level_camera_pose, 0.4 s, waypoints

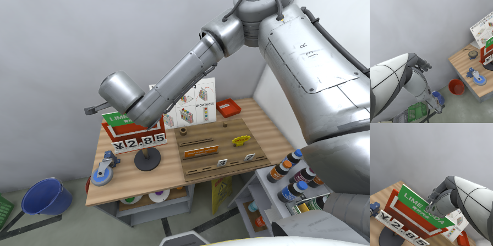R -209 391 415, -6 98 18, -35 -19 92, 0, tips 17 41 134, 25 57 135, 6 56 136, -11 54 131. L -591 194 167, 0 100 0, 21 0 -98, 104, tips 9 10 133, 25 -112 135, 7 -113 135, -11 -113 131. Base. Head -12 48. Camera 1608, 0 75 67, 100 0 0
R448598354494598518465481592000t500500500i500500500m500500500r500500500 L352548292500600500521500402104t500500500i500500500m500500500r500500500 B500500500 E500500

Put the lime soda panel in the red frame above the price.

R448601355495599511465488593000t498512496i498493497m500498499r500499500
